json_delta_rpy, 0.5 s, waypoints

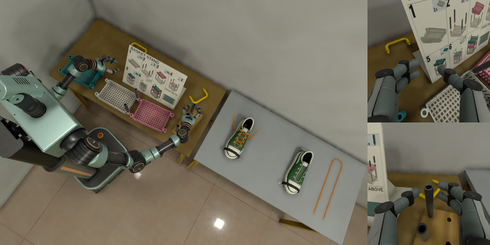R 700 -354 153, 86 40 -31, 42 -91 0, 34, tips 0 -26 145, 12 25 147, -12 25 147. L 519 181 191, 72 -26 -64, -34 -94 0, 34, tips 0 26 145, 12 -25 146, -12 -25 147. Base. Camera 182 -588 1607, 26 13 -96, 70 -70 9

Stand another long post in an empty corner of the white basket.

{"right": {"position": {"x": 11.4, "y": 6.5, "z": -17.0}, "thumb": {"thumb_x": 0.0, "thumb_y": -0.3, "thumb_z": 0.8}, "index": {"index_x": 0.0, "index_y": 0.1, "index_z": -0.1}, "middle": {"middle_x": 0.0, "middle_y": -0.3, "middle_z": -0.1}}, "left": {"position": {"x": 0.2, "y": 0.2, "z": -0.2}, "grip": 0.26, "thumb": {"thumb_x": 0.0, "thumb_y": 0.1, "thumb_z": 0.0}, "index": {"index_x": 0.0, "index_y": 0.3, "index_z": -0.1}, "middle": {"middle_x": 0.0, "middle_y": -0.1, "middle_z": -0.1}}, "base": {"forward": 0.0, "left": -0.1, "turn_left": 0.0}}
